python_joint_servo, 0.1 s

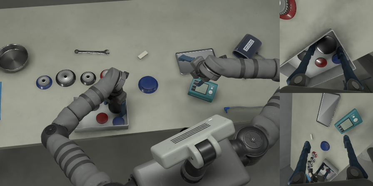R joints 88 70 -87 137 -150 100 -69, 476 -299 1003, 50 -7 -87, -84 -30 -46, 124. L joints 69 19 -84 88 -144 107 -30, 526 38 819, 0 0 -100, -89 -45 0, 80. Camera -192 329 2394, 41 -24 -88, -41 -91 5
right.servo_j([1.535, 1.227, -1.522, 2.392, -2.615, 1.750, -1.202])
right.gripper.move(0.124)
left.servo_j([1.199, 0.337, -1.461, 1.531, -2.513, 1.871, -0.519])
left.gripper.move(0.080)

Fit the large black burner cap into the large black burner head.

left.servo_j([1.212, 0.338, -1.482, 1.536, -2.492, 1.853, -0.605])
